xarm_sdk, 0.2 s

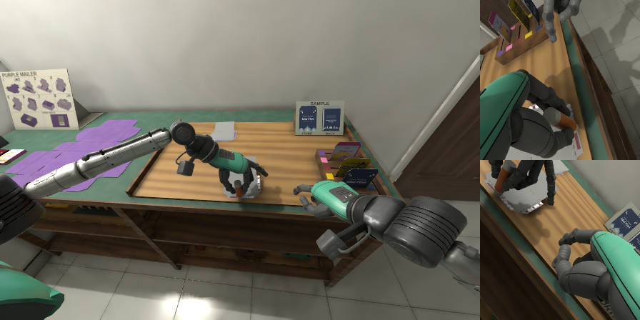R 449 -47 815, 15 10 -98, 82 54 18, 0, tips 32 78 94, 28 110 121, 5 40 64, -10 37 58, -22 37 55. L 476 154 809, -5 -6 -100, -37 93 -4, 12, tips 16 -32 124, 21 -59 127, 4 -58 126, -21 -132 109, -20 -37 55. Base. Head 18 29. Camera 189 28 1205, 69 27 -67, 30 -95 -7
right.set_servo_cartesian([448.5, -46.7, 815.1, 169.7, -0.4, 123.5])
right.set_gripper_position(0)
right.move_thumb(32.3, 77.7, 94.2)
right.move_index(28.3, 109.5, 121.1)
right.move_middle(5.2, 40.1, 64.1)
right.move_ring(-9.7, 37.3, 58.5)
right.move_little(-22.0, 37.4, 54.6)
left.set_servo_cartesian([476.1, 153.6, 808.8, -177.7, -4.3, -158.6])
left.set_gripper_position(103)
left.move_thumb(15.7, -31.7, 123.8)
left.move_index(21.1, -59.2, 126.9)
left.move_middle(4.0, -57.5, 125.6)
left.move_ring(-20.9, -132.4, 109.4)
left.move_little(-20.4, -37.3, 54.7)
base.move(0.0, 0.0, 0.0)
head.move(18.1, 29.3)

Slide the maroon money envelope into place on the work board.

right.set_servo_cartesian([448.8, -46.6, 814.8, 169.8, -0.3, 123.5])
right.move_thumb(32.2, 77.7, 94.1)
right.move_index(28.8, 109.3, 121.0)
right.move_middle(5.2, 39.8, 64.4)
right.move_ring(-9.8, 37.4, 58.4)
right.move_little(-21.7, 36.6, 55.0)
left.set_servo_cartesian([475.3, 159.8, 805.5, -178.2, -4.3, -160.6])
left.set_gripper_position(0)
left.move_thumb(16.5, -42.9, 120.7)
left.move_index(20.6, -50.7, 123.9)
left.move_middle(4.1, -52.9, 123.3)
left.move_ring(-20.9, -133.1, 109.3)
left.move_little(-20.2, -36.7, 55.3)
base.move(0.0, -0.1, 0.0)
